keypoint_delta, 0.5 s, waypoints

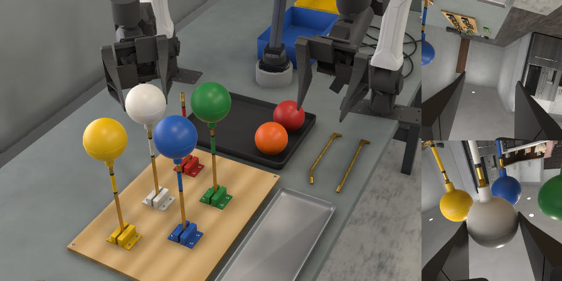R -150 591 910, 23 0 -97, 97 -1 23, 75. L 166 573 837, -46 40 -79, 87 1 -50, 75. Camera 842, -3 60 80, 100 4 0

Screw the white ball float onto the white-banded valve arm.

R508500464502500499502500500 L500499499495503504504503501
